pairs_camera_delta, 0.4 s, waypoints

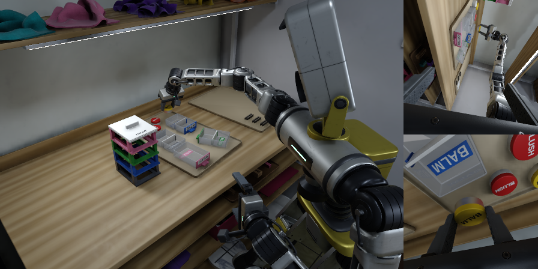R -166 -136 1452, -27 54 80, -83 29 -48, 46. L 100 170 848, -24 -36 90, -3 -92 -38, 110. Base. Camera 738, 1 -85 -53

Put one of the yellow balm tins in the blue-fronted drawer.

R: position x=+41 y=+12 z=-40 rotation rx=+0.2 ry=-13.5 rz=-8.4 grip=-1 | L: position x=+0 y=+0 z=+0 | base forward=+0 left=+0 turn_left=+0.0
